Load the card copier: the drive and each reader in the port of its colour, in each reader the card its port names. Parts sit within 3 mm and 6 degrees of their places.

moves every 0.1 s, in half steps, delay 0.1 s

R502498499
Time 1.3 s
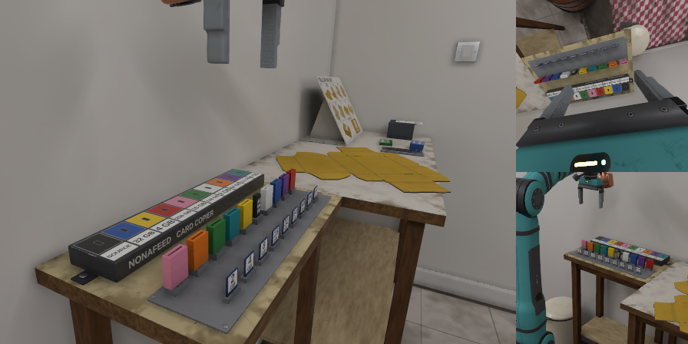C516 R497495347500600500456500410110

E507510
E523535
E542565
E556586
E555585
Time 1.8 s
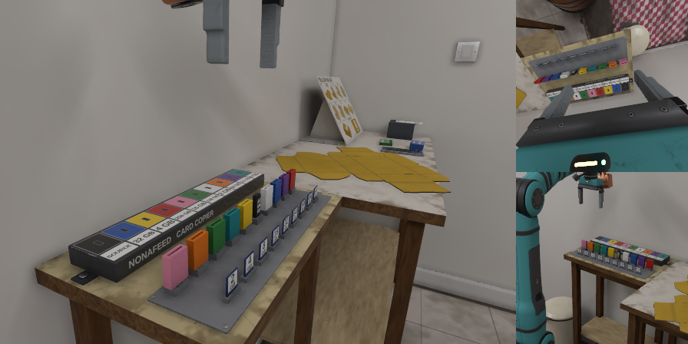C516 R497495347500600500456500410110

E540562
hold
hold
hold
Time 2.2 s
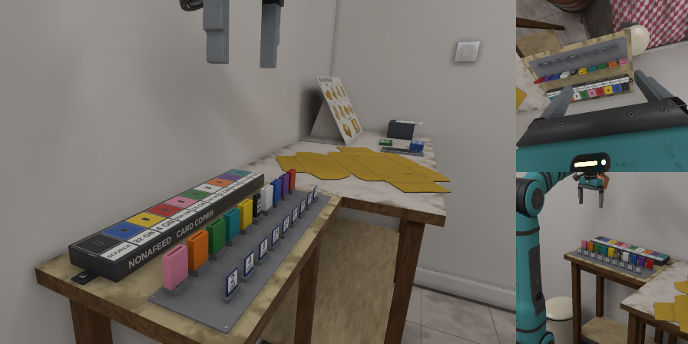C516 R497495347500600500456500410110

hold
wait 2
R504498503503506501460
R504500505505516502460
R505504511511528504460
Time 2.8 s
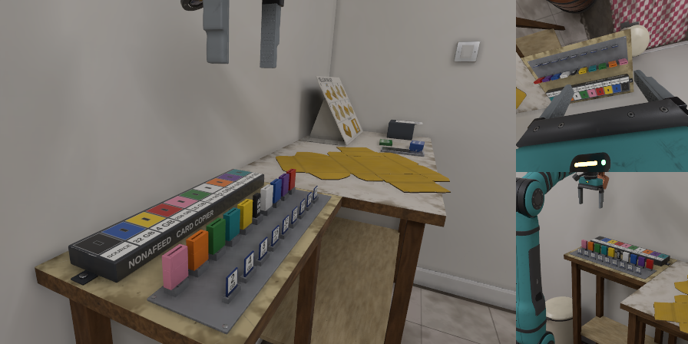C516 R497495347500600500455500410110

R505510518514538504460
R508520530515542505466
R508530538516544506500
R509542546518546507500
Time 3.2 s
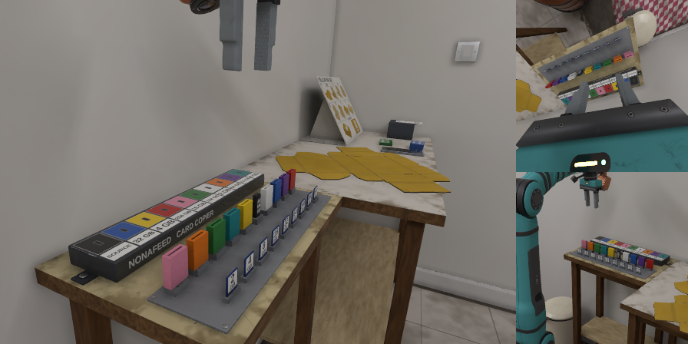C516 R498496349499600507440505420038

R511548549518546506500
R511556551517546506500
R512558550516546506500
R512560550518546506500
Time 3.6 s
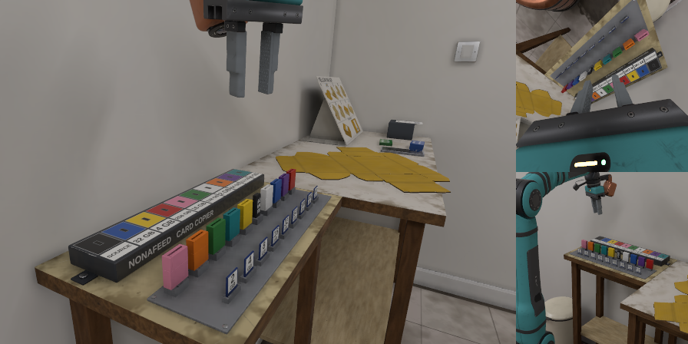C516 R499504357499599517421509440036

R512560551517546507500
R511560550518544505500
R509560551517544506500
R511560549517544505500
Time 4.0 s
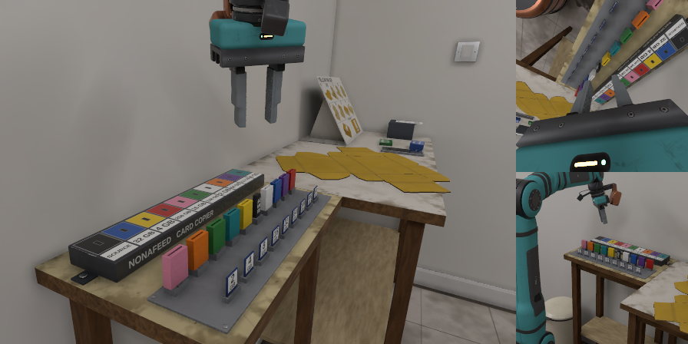C516 R501514365501597526407511464036

R511560550517546505500
R512560550517546506500
R512562551517546505500
R511560549518546506500
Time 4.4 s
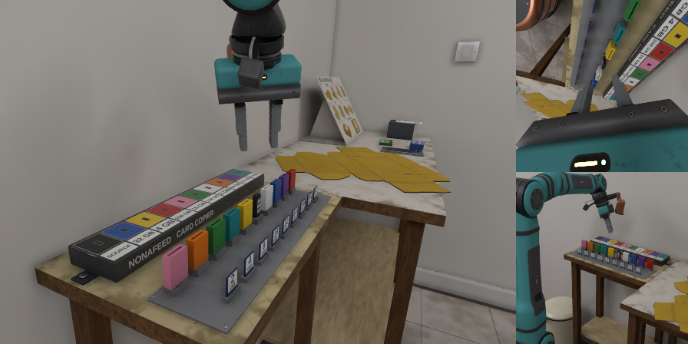C516 R502525374506594534401510490036

R510556548518546505500
R510550544518546505500
R508542539517544506500
R507532529517544505500
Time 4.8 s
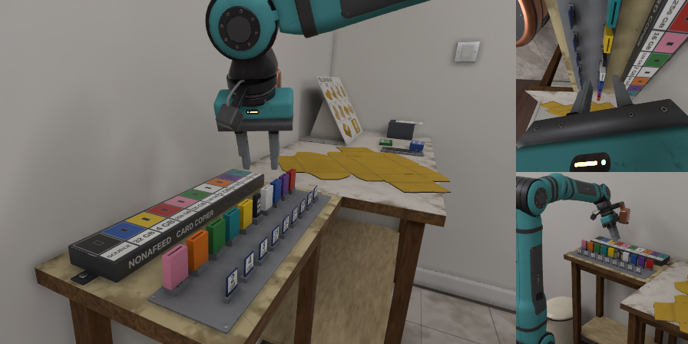C516 R504535382513590541402507517036

R505522519516542506500
R503512510512532505500
R501504504508520503500
hold
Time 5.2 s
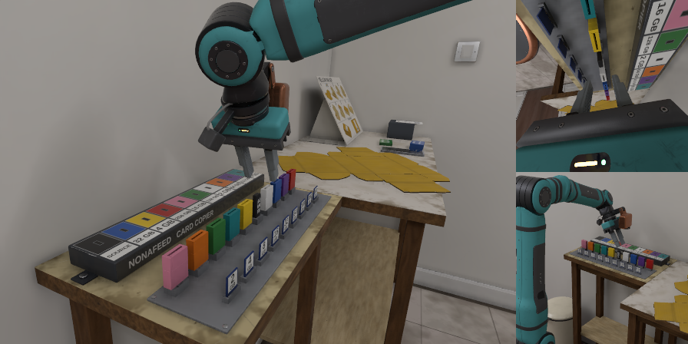C516 R504540386520587544409501541036

R502498499
hold
hold
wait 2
R504496500
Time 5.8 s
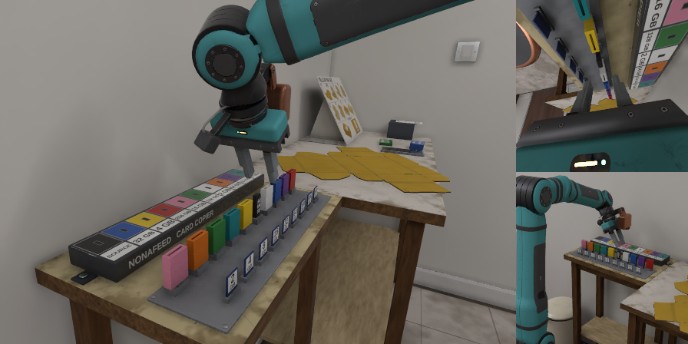C516 R504540386522587545410500544036

hold
hold
R498504496
R495514494
R494526492
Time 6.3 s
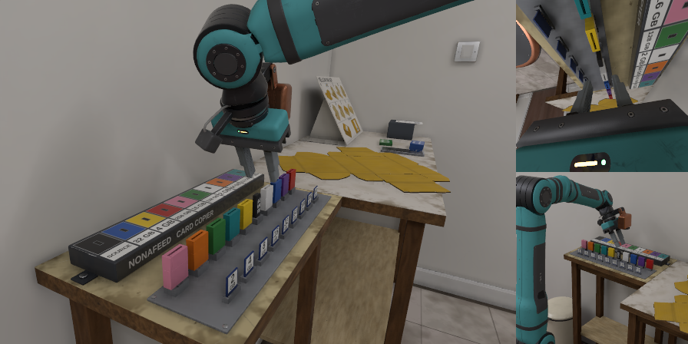C516 R505540386522587545410500544036

R494536492
R497542495
R500546496
R502542499
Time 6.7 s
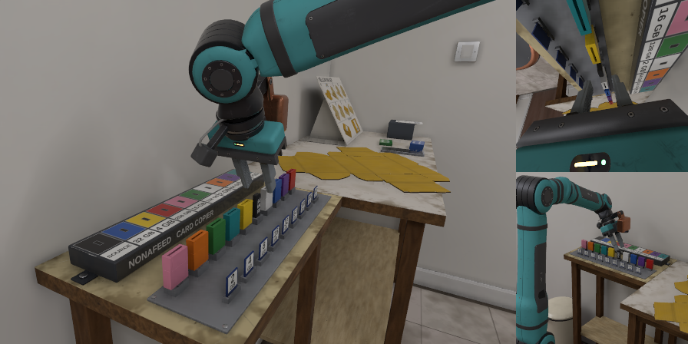C516 R503545385522587545410500544036

R502534499
R502520499
R502510499
hold
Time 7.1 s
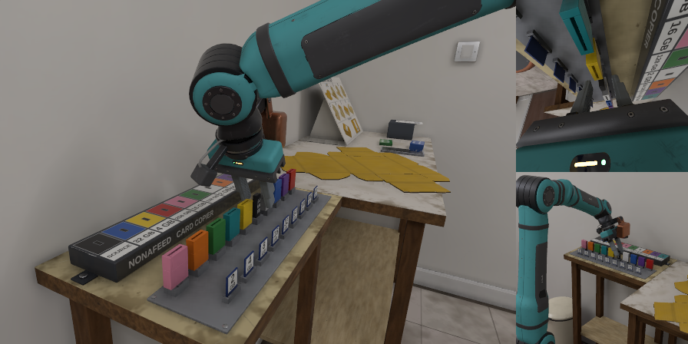C516 R503552385522587545410500544036

hold
hold
R502498499500500500464
hold
hold
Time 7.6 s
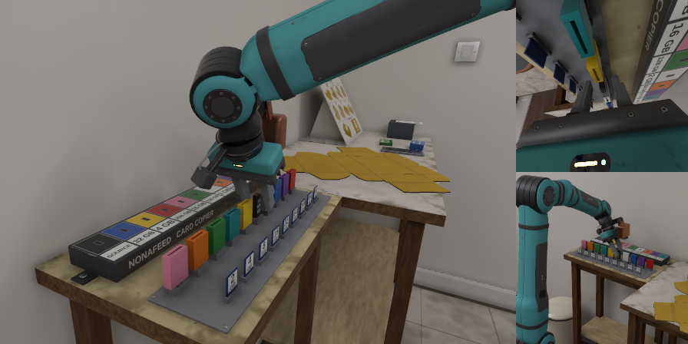C516 R503552385522587545410500544028

hold
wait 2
R503492501
R503484501
R503466501500496500500
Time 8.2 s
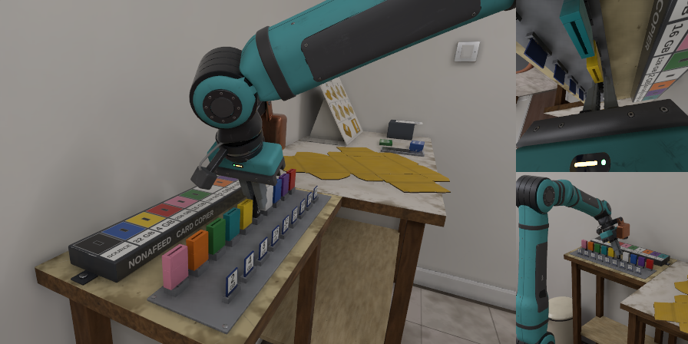C516 R503552385522587545410500544008

R502442499500490500500
R496420497500480500500
R490404493500466500500
R477410486500456500500
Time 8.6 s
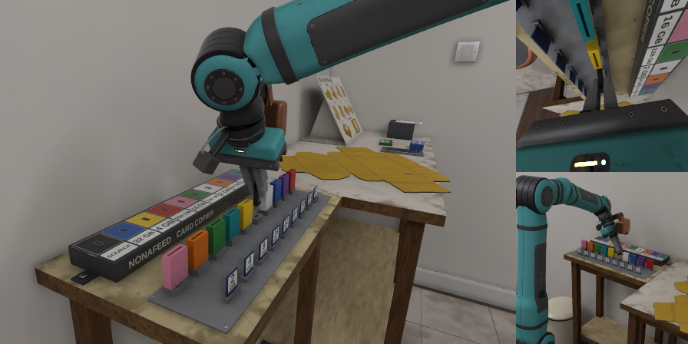C516 R503545385520587546408500540008

R461430476500450500500
R442452465500450500500
R426474453500448500500
R417484445500448502500
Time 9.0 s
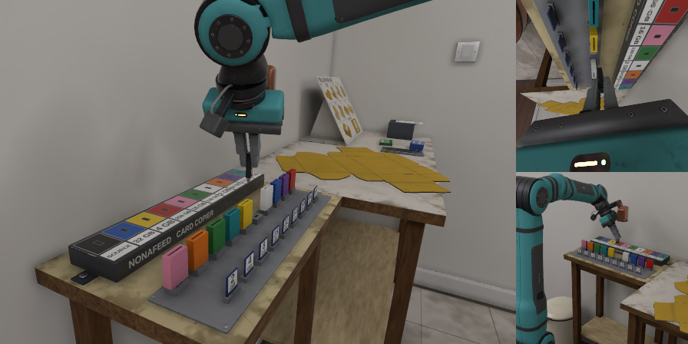C516 R498532381508587549401500514008

R412490442500448502500
R410494442500448502500
R410496441500448502500
R410496442500448502500
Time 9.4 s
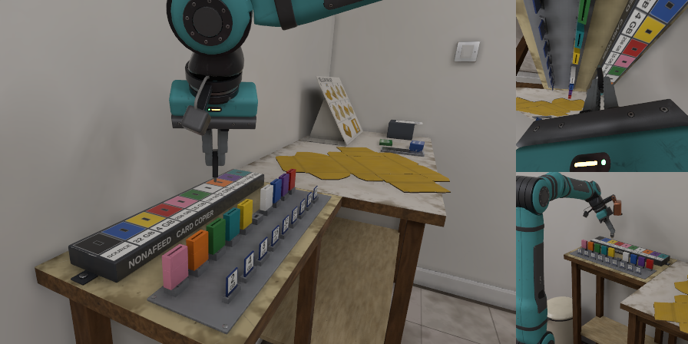C516 R483530372493586550401501485008

R411498441500448502500
R409500441499448502500
R409500441499448502500
R413502441499448502500
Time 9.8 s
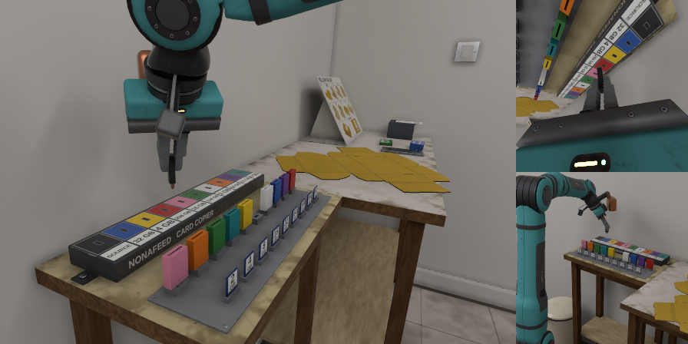C516 R468530363479586546410501457008

R416504445497450501500
R426512449499448502500
R438524459499448502500
R456542471499448501500
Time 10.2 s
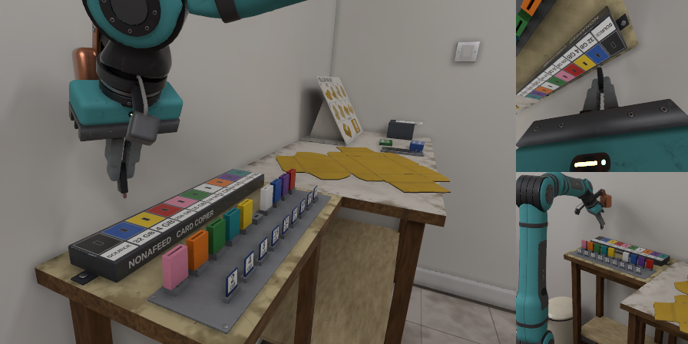C516 R454531353467587537426501432008

R476558484499450501500
R489562493498456501500
R498552497498468501500
R502530499498480501500
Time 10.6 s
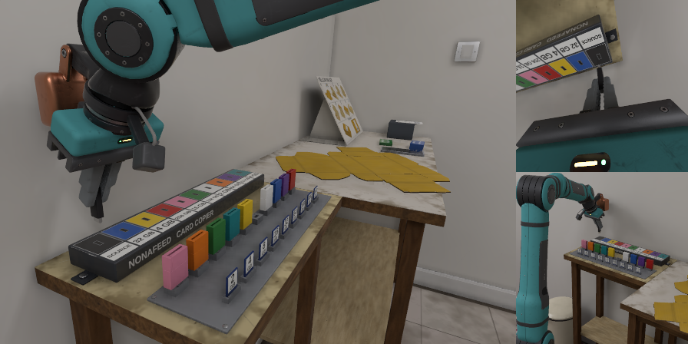C516 R448540349458587526449501414008

R503512501
hold
hold
hold
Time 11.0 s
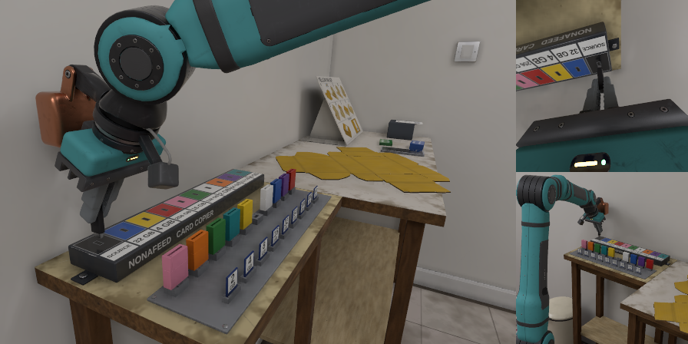C516 R447544349455587522456500410008

hold
R499504503
R497508504
R497514504
R499516503
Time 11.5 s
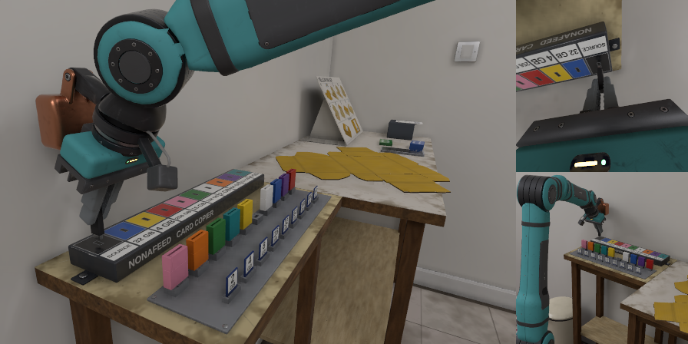C516 R447545349455587522456500410008

R503520501
R503522501
R503524501
R502522499
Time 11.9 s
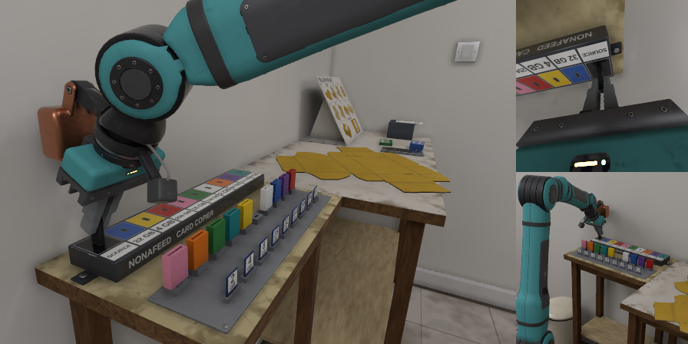C516 R447548349455587522456500410008

hold
R502520499499500498500
R503512501
R503504501
R503496501
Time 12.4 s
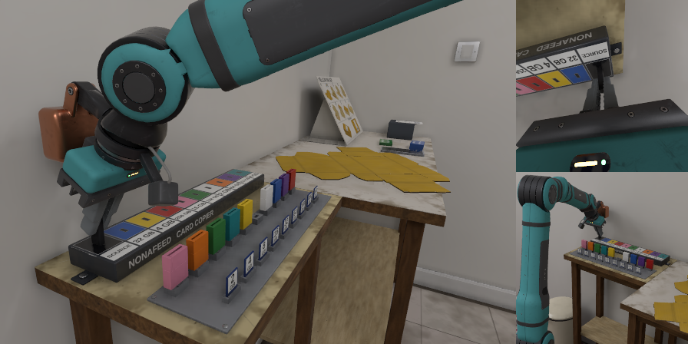C516 R447548349454586522456500410008

R503490501
hold
hold
hold
R502488499498500501518
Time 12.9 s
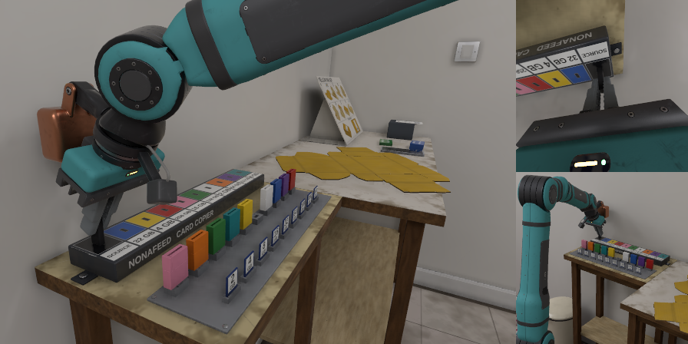C516 R447548349455587522456500410008

hold
hold
R503498501500500500500
R503498501
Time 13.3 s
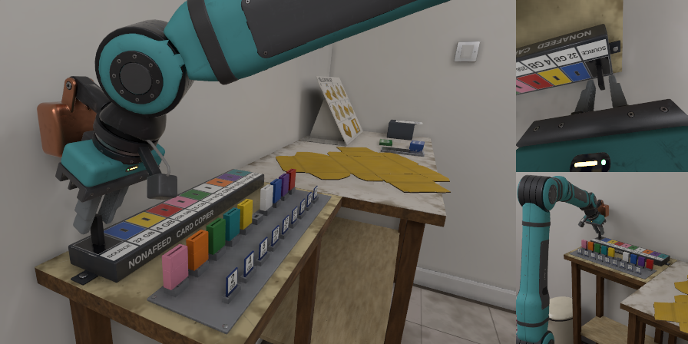C516 R447547349455587522456500410026

R503494501
R503478501500502500500
R503458501500504500500
R506446504500514500500
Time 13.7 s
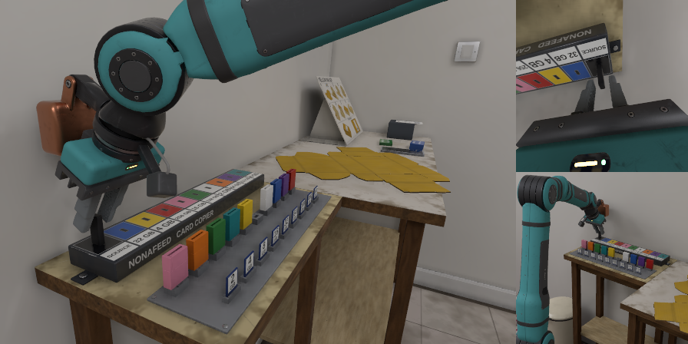C516 R447546349455587522456500410026

R513448509500528500500
R527460522500540500500
R544474537500548500500
R564482554500550500500
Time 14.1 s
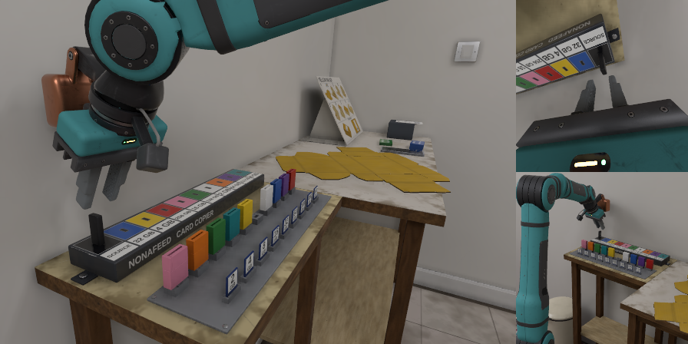C516 R449538351459587528442500418026

R581486567500552500500
R594490577500552500500
R600492581501552499500
R601492582501552498500
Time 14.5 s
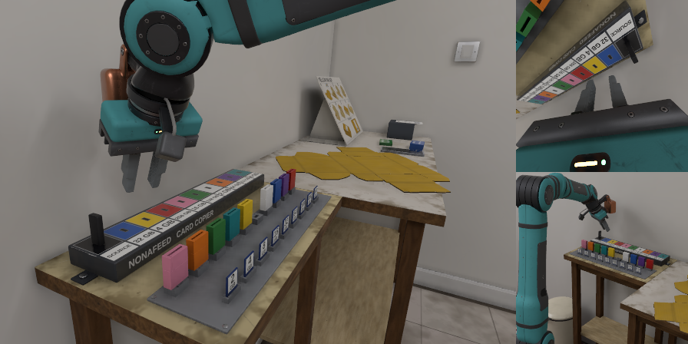C516 R462537362469587539421499438026

R601494583501552498500
R601496584501552498500
R603498583503552499500
R602500583501552498500
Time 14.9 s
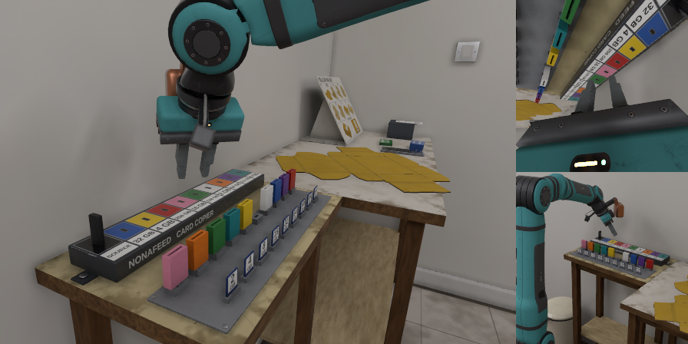C516 R478536376482587546407500464026

R601500581501552498500
R602502583501552498500
R601504582500552498500
R598508579502552498500
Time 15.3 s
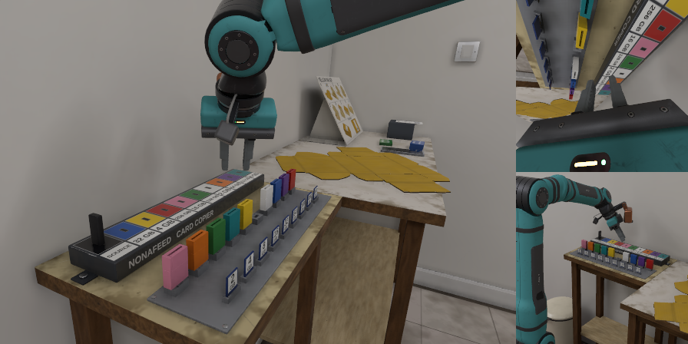C516 R494536389496587549400500493026

R594512575502552498500
R581522565502552498500
R562532551500552500500
R541536533500546500500
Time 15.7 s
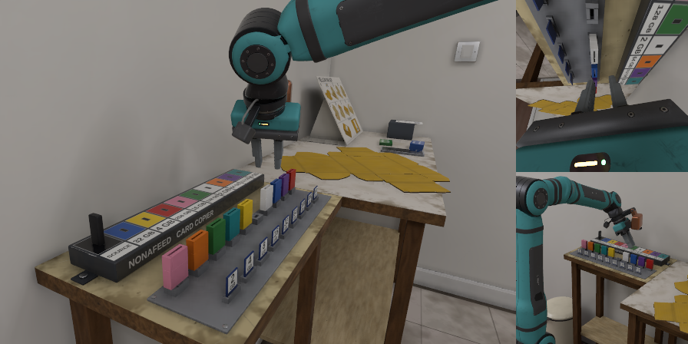C516 R509539401511587549403500522026

R524530518500538500500
R511518507501526497500
R505506502
hold
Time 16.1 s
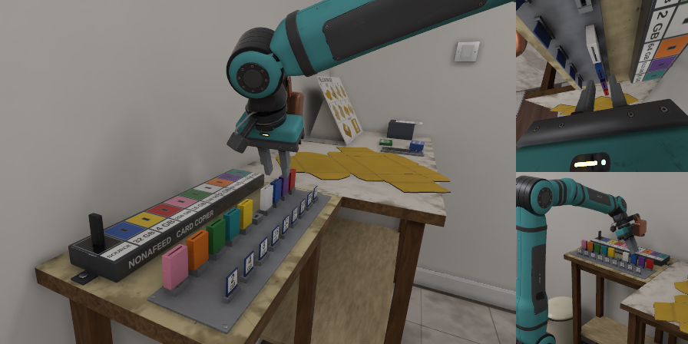C516 R513544404521587545409500542026

hold
R502506499
R499516498
R499528498
R499536498
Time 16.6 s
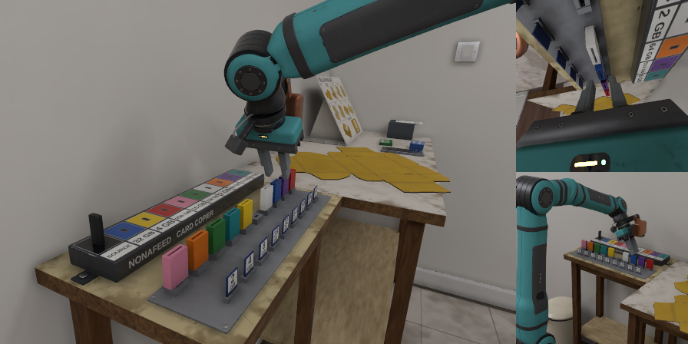C516 R513545404522586545410500543026

R502538499
R502532499
R502520499
hold
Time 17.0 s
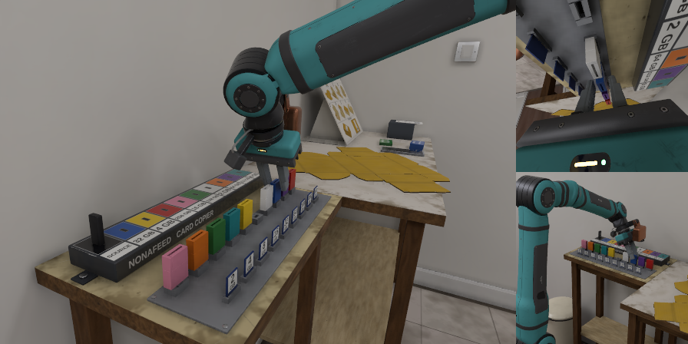C516 R513551404522586545410500543026

hold
hold
R502498499498500501474
hold
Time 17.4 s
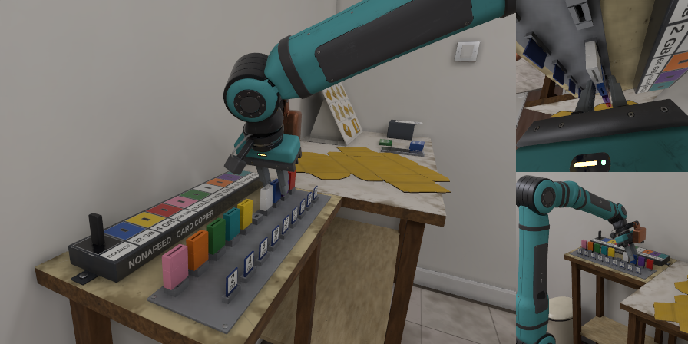C516 R513552404522586545410500543026

hold
hold
R502496499
R502488499
R502478499
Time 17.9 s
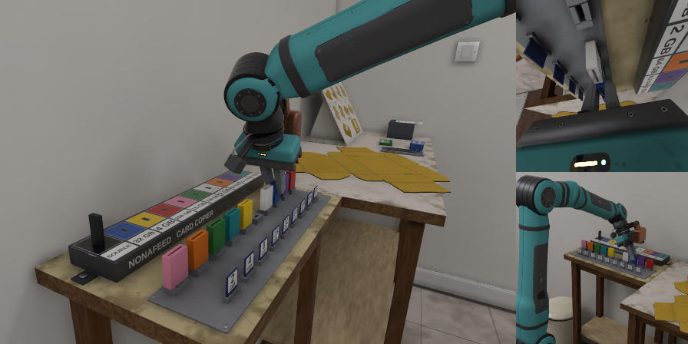C516 R513553404522587545410500543011

R502454499500494500500
R499432498502486499500
R493410494503472501500
R484404488501462502500
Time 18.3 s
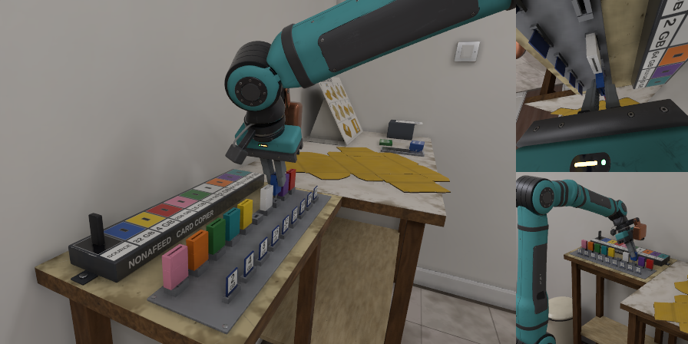C516 R513547404521587545409501541011

R466418475501454502500
R447440461500450500500
R426466447500448500500
R413478437500448500500
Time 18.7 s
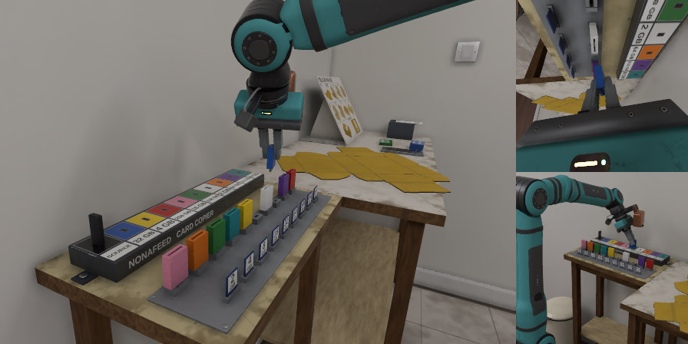C516 R508533401509587549402500518011

R404488430500448502500
R401492425500448502500
R401494424500448502500
R400496424500448502500
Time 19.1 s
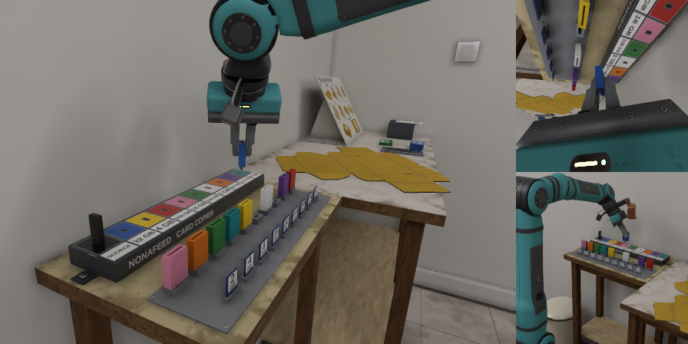C516 R493531390495586550401501489011

R400498424500448502500
R400500425499448502500
R401500425499448502500
R402502425498448504500
